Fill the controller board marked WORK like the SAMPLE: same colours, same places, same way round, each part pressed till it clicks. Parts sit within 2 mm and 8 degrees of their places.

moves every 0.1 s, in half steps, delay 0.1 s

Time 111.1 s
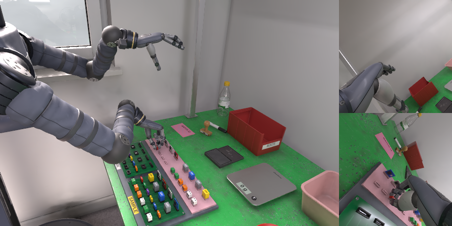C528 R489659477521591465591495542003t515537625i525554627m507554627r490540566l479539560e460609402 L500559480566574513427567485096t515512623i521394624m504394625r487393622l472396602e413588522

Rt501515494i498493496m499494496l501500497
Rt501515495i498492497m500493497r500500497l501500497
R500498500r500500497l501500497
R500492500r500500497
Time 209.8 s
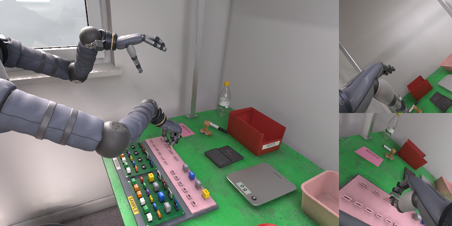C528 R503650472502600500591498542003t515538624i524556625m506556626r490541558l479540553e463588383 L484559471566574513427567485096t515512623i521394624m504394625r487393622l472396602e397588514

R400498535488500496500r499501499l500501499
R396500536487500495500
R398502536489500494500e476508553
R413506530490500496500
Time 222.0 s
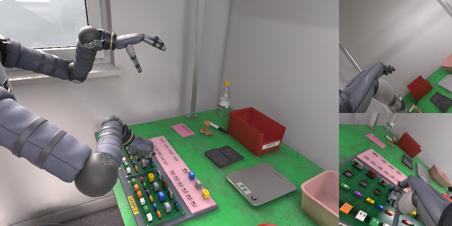C528 R477656445505600500592496540009t514535623i522559625m507559624r490543556l478542551e461594356 L483558471566574513427567485096t515512623i521394624m504394625r487393622l472396602e397589514

hold
R496538491
R496538491497500503500
hold
R497534493t506535482i496482492m498483491
R498518496t502513496i499494498m499494498
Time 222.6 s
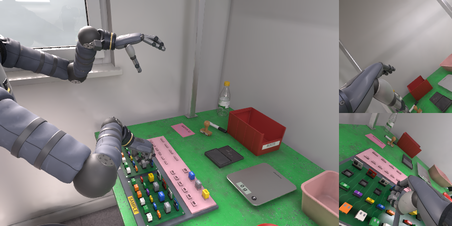C528 R477657445505600501592495540009t514535623i524559625m508559624r490543556l478542551e461594355 L483558471566574513427567485096t515512623i521394624m504394625r487393622l472396602e397589514

R500502500t500499500i501500500m499500500
R500498500t500498500i501501500m499501500
R500496500t500497500i500503500m500503500
R499482498
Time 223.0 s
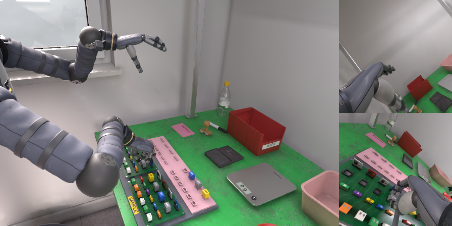C528 R477657445504600499592497540013t514532624i524560625m508561625r490543556l478542551e461594356 L484559471566574513427567485096t515512623i521394624m504394625r487393622l472396602e397589514

R504468498
R525464492t500499500r500500501l500500501
R551466483m499500500r500498503l501498503
R574476476r500497504l501497504e513466473
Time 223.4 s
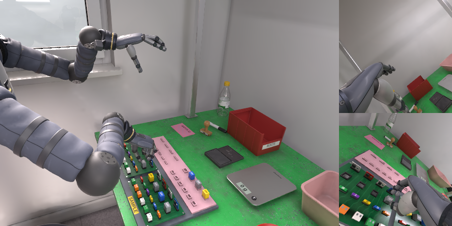C528 R479651444504600499592497540017t514531624i524563625m508563625r490543556l478542551e462592354 L483558471566574513427567485096t515512623i521394624m504394625r487393622l472396602e397588514

R587490470503498501500t501499501m499500500r500497504l500499504e510466472
R595498469r500499506l500500503e508470473
R595500469l500500503
R595500469502498499500
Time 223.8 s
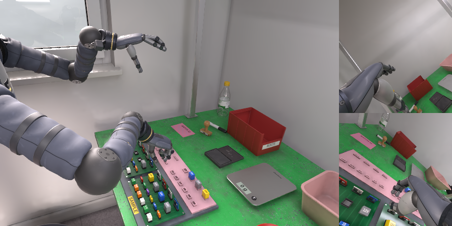C528 R497648439503600500591497541019t515530624i524563625m507564625r490540562l478540556e464585349 L484558471566574513427567485096t515512623i521394624m504394625r487393622l472396602e397588514

R594500470r500500502
R587506470l501500501
R574514474502500499500
R553526482
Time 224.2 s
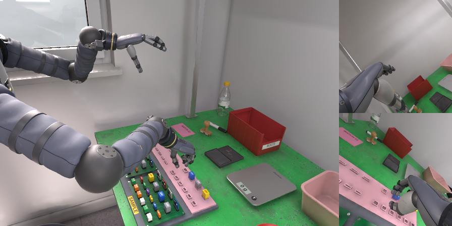C528 R517649432503600501591497542019t515530625i524563625m507564625r490540566l478540558e465582347 L484558471566574513427567485096t515512623i521394624m504394625r487393622l472396602e397588514

R533532491l500499501
R514530497
R502520499
R497512499
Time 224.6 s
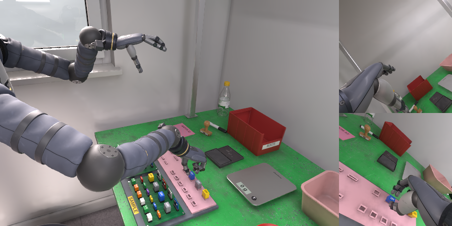C528 R525654430503600501591497542019t515530625i524563625m507564625r490540566l479539559e465583350 L484559471566574513427567485096t515512623i521394624m504394625r487393622l472396602e397588514

R500506500
R500502500
hold
hold
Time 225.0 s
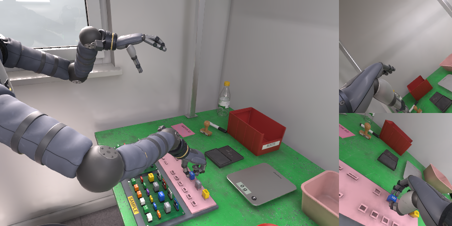C528 R525656429503600501591496542019t515530625i524563625m507564625r490540566l478539559e465584350 L484559471566574513427567485096t515512623i521394624m504394625r487393622l472396602e397588514

R500500500
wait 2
Rt500505500i500496500m499496500
Rt500506500i500495500
Rt500506500i500495500m500496500
Rt500503499i499499500m500499500
Rt501509497i499497498m500497498r500501499l501500499
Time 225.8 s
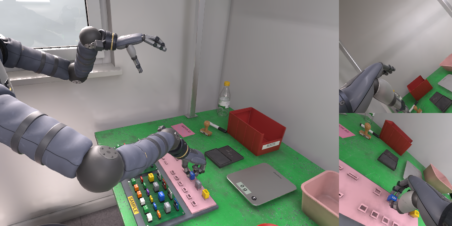C528 R525656429503600501591496542013t515532625i524560626m506561625r490540566l478539559e465584350 L484559471566574513427567485096t515512623i521394624m504394625r487393622l472396602e397589514

Rt502514495i499494497m500495497r500500497l501500497
Rt502515495i499492497m500494497
Rr500500497l501500497
R498498501r500500497l501501497
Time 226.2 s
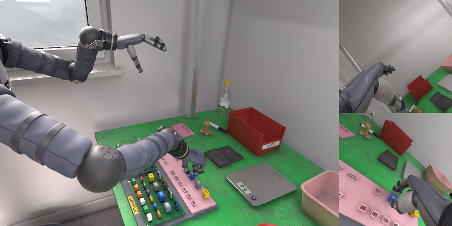C528 R525656429503600501591496542012t515534624i524560625m507561625r490540564l479539557e465584350 L484559471566574513427567485096t515512623i521394624m504394625r487393622l472396602e397589514

R500490500m499494498r500500497
R500480500r500500497l500500498e507484495
R498464501r500501497l500500498
R492454501
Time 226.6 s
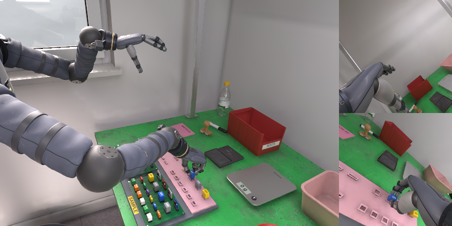C528 R525654430504600502591496542011t515534624i524560625m506561625r490540560l479540554e465583349 L484559471566574513427567485096t515512623i521394624m504394625r487393622l472396602e397589514

R470454512503500501500
R443466525506500504500r500501498l500501499
R420482537509500505500
R406494545509500505500
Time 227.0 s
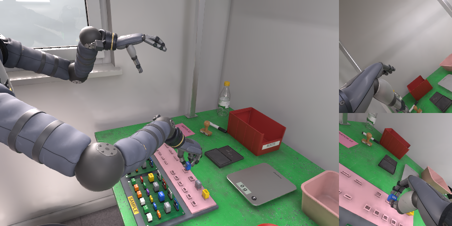C528 R518645432503600504591496541011t515534624i524560625m506561625r490541558l479540552e466580346 L484559471566574513427567485096t515512623i521394624m504394625r487393622l472396602e397589514

R403500549509500505500r499501499l500501499e495518509
R403500549509498505500e495518515
R402500547509498505500e494522518
R402500547509500505500t501513496r500502499e492528523
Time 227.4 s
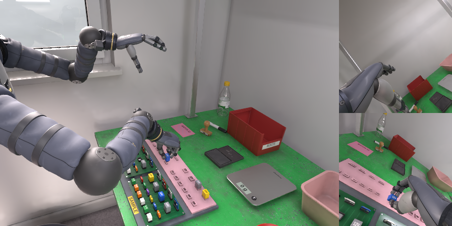C528 R498645442499599510591497542011t515534624i524560625m506561625r490542556l478541551e465584348 L484559471566574513427567485096t515512623i521394624m504394625r487393622l472396602e397589514

R406506545509500505500e489532526
R417512541508500503500e487532527
R437524530505500502500e488532522
R458534519505500502500e487528516
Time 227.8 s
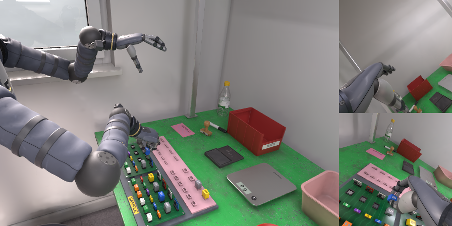C528 R478646452496599517591496541011t515534624i524560625m506561625r490543556l478542551e462591353 L484559471566574513427567485096t515512623i521394624m504394625r487393622l472396602e397588514

R480532508
R494524502
R500514500
R500506500
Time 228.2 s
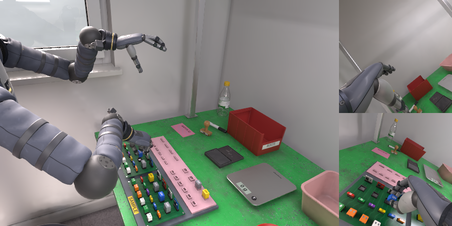C528 R473652455495598519591496541011t515534624i524560625m506561625r490543556l478542551e460595355 L484559471566574513427567485096t515512623i521394624m504394625r487393622l472396602e397588514

R500502500
hold
hold
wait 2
R498504501497504499500t502520492i498489496m500490495
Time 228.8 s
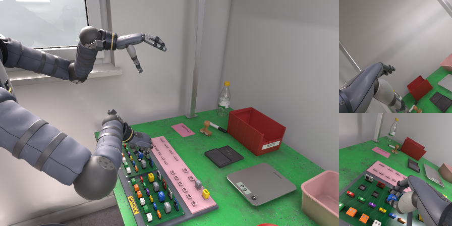C528 R472653455495598519591496541011t515534624i524560625m506561625r490543556l478542551e460595355 L484559471566574513427567485096t515512623i521394624m504394625r487393622l472396602e397589514

R496510500497508497500t503524491i498487496m500488495
R496512500497508497500t503524490
R500510500497504497500t503524490
R497510503484500493500m498488494
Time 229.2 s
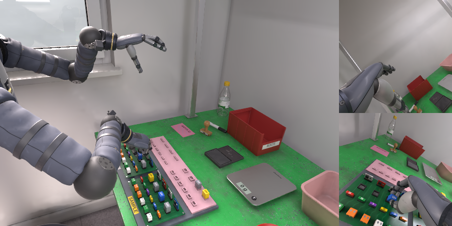C528 R472655455497598517593496537011t515534624i525559625m507560625r490543556l478542551e459597357 L484559471566574513427567485096t515512623i521394624m504394625r487393622l472396602e397589514

R492512508474500489500
R493514509473500487500
R494516507476500490500
hold
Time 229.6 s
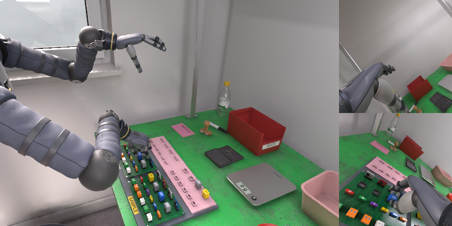C528 R472655456505600504592494538010t515534624i525559625m506560624r490543556l478542551e459598365 L483558471566574513427567485096t515512623i521394624m504394625r487393622l472396602e397588514

hold
hold
hold
R498516496497500499500t504529488i496485494m500486494
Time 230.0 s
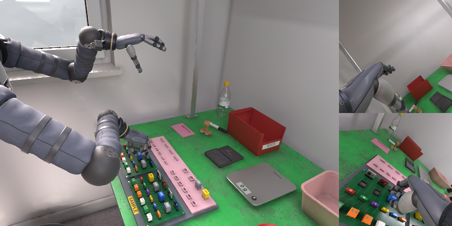C528 R471655457507600499592494538010t515535624i525559625m505560624r490543556l478542551e459598368 L483558471566574513427567485096t515512623i521394624m504394625r487393622l472396602e397589514

R496518495499500498500t506542476i495477489m499480489r500500501
R497524493t507544474i495476488m499479488
R499530492
R498536490t507545473m496479490r500500499e497506497
